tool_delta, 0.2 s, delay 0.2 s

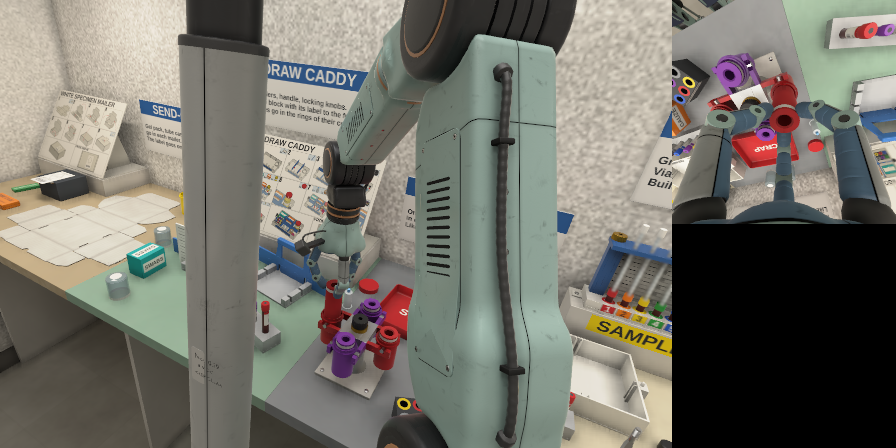R 35 436 609, -1 100 1, -20 -1 98, 29, tips 0 -22 146, 20 12 146, -19 11 146. Base. Camera 1474, 4 44 90, 100 -8 0

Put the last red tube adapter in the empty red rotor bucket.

R500500510500500500485t500511496i487493494m512491494 B500500500
